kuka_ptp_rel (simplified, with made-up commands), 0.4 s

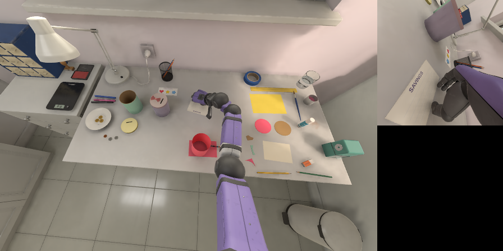R joints 36 43 48 -50 -45 -34, 646 -266 15, 30 -28 -91, 75 65 5, 36, tips 13 23 121, 20 74 123, 4 74 123, -13 75 120, -28 77 107. Torso joints 174. Base. Camera 254 -23 694, 36 -16 -92, -40 -92 0

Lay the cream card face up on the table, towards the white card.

PTP_REL {A1 1.04, A2 0.35, A3 -0.04, A4 -8.17, A5 -0.11, A6 0.28}
GRIP(38.3)
